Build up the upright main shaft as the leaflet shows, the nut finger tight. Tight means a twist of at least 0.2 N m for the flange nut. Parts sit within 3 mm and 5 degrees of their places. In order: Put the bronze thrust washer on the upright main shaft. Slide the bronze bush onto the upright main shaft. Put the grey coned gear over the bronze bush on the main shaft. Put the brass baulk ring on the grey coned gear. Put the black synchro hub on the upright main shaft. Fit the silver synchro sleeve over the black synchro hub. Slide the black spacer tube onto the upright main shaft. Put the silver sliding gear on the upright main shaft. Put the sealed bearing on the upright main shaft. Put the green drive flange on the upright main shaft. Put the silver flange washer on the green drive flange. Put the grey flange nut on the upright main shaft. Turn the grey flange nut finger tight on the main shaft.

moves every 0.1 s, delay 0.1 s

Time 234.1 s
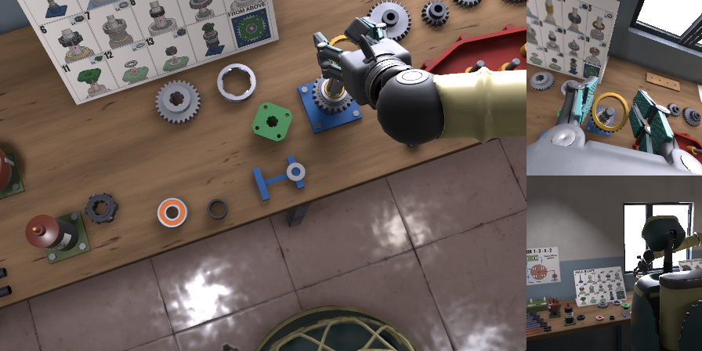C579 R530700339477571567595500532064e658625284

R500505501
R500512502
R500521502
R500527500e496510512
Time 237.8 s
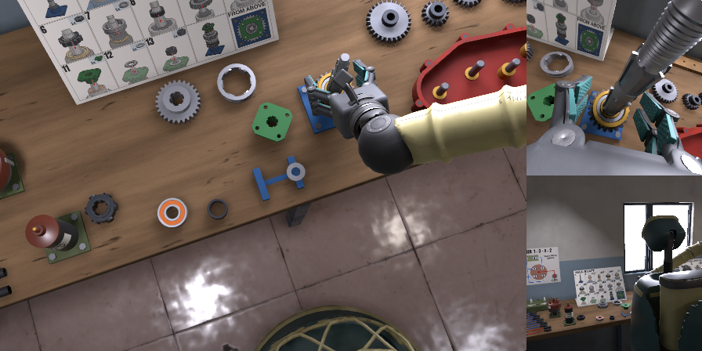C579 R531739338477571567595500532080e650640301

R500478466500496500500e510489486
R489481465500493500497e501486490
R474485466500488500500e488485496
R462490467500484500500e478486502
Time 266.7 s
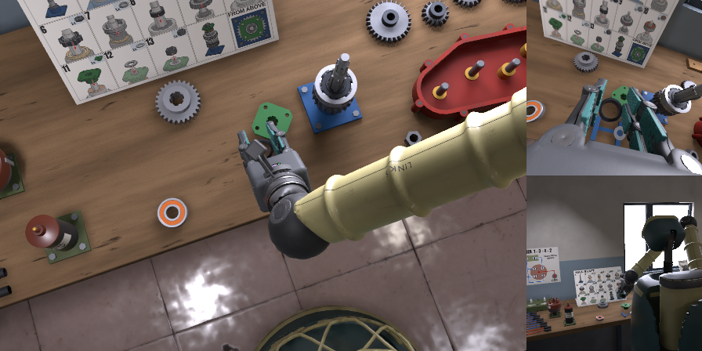C579 R499725309476571567594501533036e605609289

R529468528e552498485
R529469528e549501485
R529469528e547504484
R529469528e544505484
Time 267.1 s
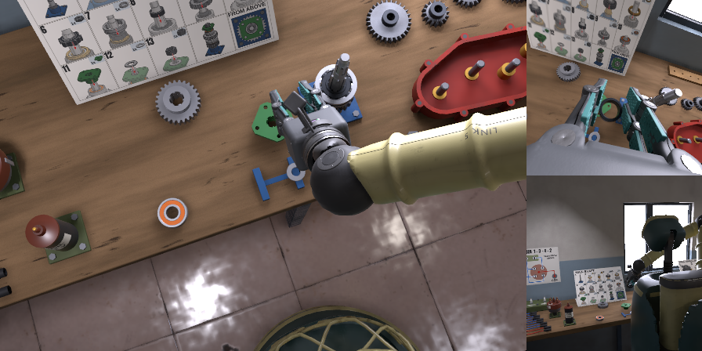C579 R512711321476571567594501533036e629608282

R528471528e541507486
R527479526501501499500e535509490
R524488523e528511494
R517496517e518508498
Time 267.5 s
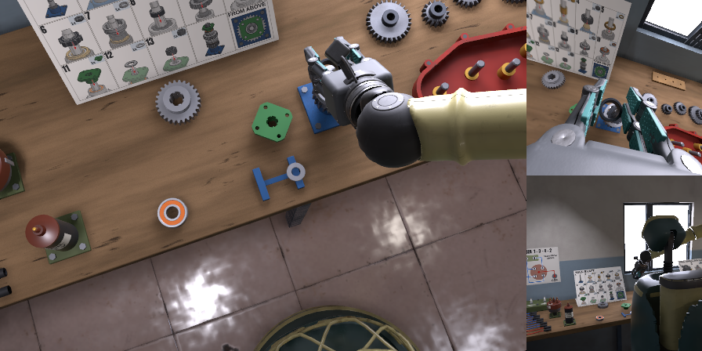C579 R525700334477571567595500533036e648612277

R510501510500500500500
R504502504
hold
hold
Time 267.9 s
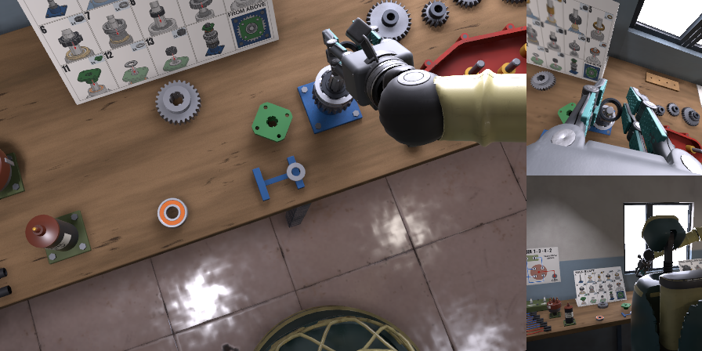C579 R530699339477571567595500533036e653615276

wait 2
R499500500
hold
R499499499
R499499499
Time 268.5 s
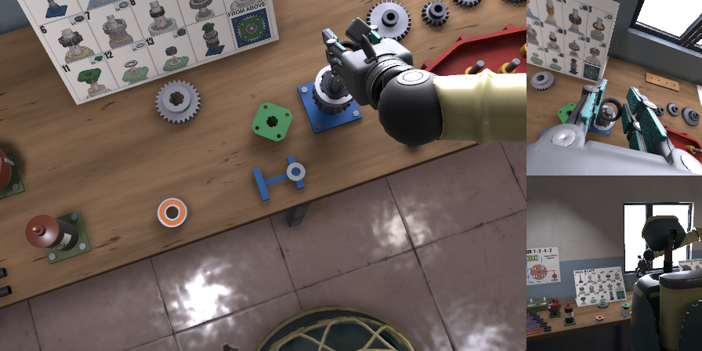C579 R530699339477571567595500532036e653615276

hold
hold
R501505502
R501511504
R501520503
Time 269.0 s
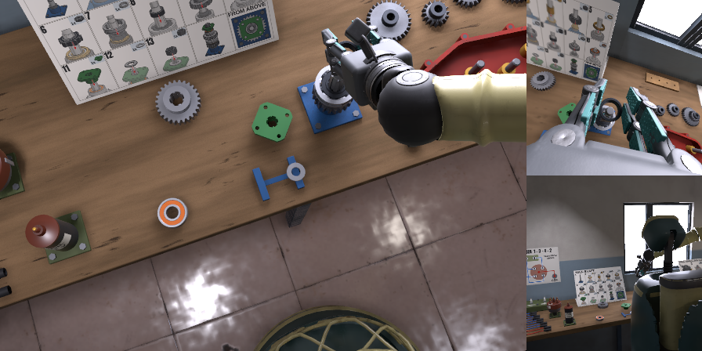C579 R530700339477571567595500532036e653615277

R500527500e495509514
R500530499e494512516
R500530500e493511515
R500525500e494509513
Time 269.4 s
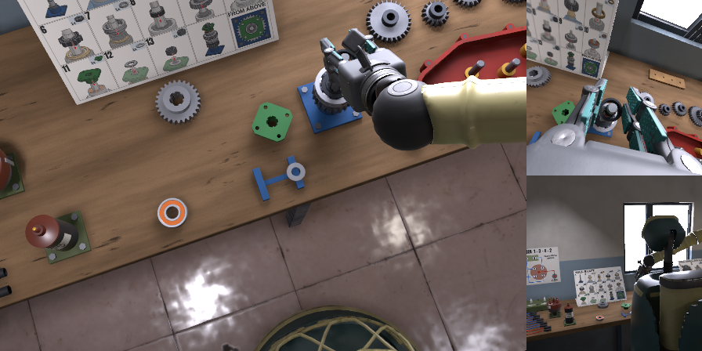C579 R530711340477571567595500532036e651618282

R500518499e496507510
R500513499e497506507
R500512499e497506507
R499515500e496507509
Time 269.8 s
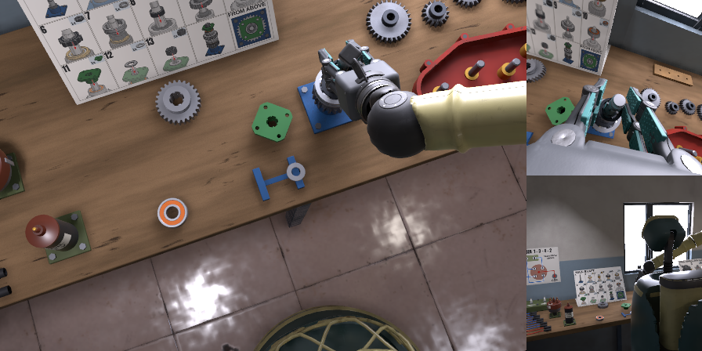C579 R531720340477571567595500532036e649622287

R499519500e495509511
R500521500
R500519500
R500514500
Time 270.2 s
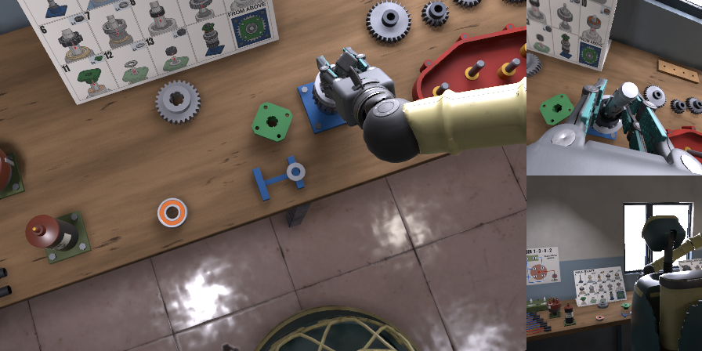C579 R531728340477571567595500532036e647625291

R500509500
hold
hold
R499501500
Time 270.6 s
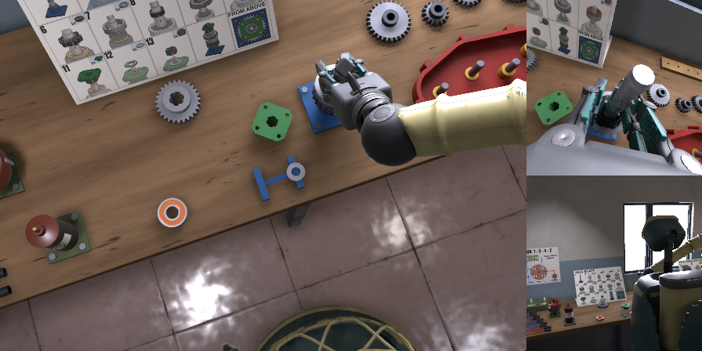C579 R530732340477571567595500532036e645627293

R499503500
R500500500
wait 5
R499500500500500500516
hold
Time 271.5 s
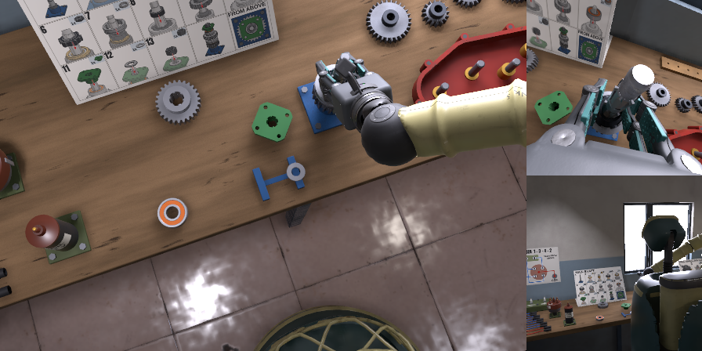C579 R531732340477571567595500532036e645627293

hold
hold
R500499498
R502496494
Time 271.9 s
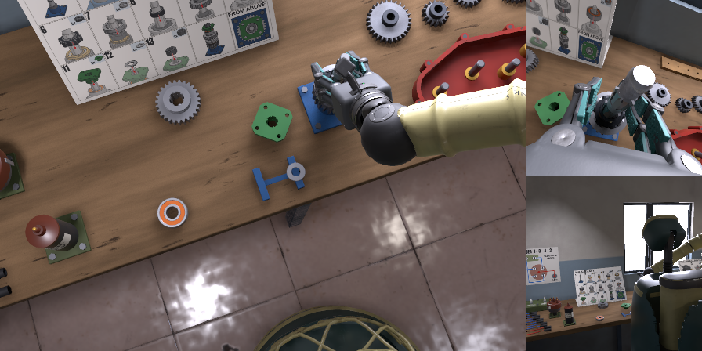C579 R530732340477571567595500532052e645627293

R504492489
R506485479
R506480470e511487482
R499482465e501486486
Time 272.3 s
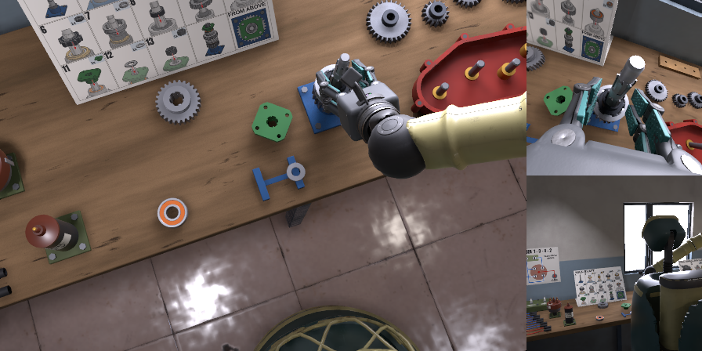C579 R533727333477571567595500533052e648624290

R487488464500500500519e484483493
R471497466500499499500e462482502
R459504469e445484510
R451507481500499500500e438489514
